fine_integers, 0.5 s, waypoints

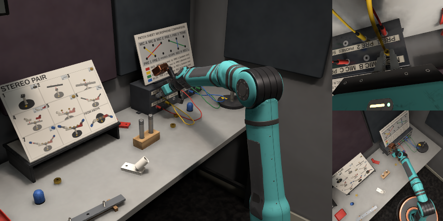R 361 -816 113, 52 -59 -62, 75 66 0, 13. Base. Camera 497 720 790, -10 -89 -45, -99 11 0
36118,-81583,11347,9371,20826,-4526,1266,0,0,0

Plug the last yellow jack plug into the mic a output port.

36203,-81581,11286,9416,20840,-4428,3004,-18,33,-5
